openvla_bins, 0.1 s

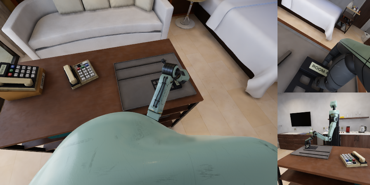R 271 -89 858, -3 33 94, 96 -25 12, 23, tips 20 27 148, 20 84 150, 8 53 82, -13 49 73. Base. Head -20 60. Camera 1527, 0 -49 -87

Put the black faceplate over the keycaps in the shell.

128 127 126 128 128 128 18 128 128 128 128 128 128 128 128 128 128 128 128 128 128 128 128 128
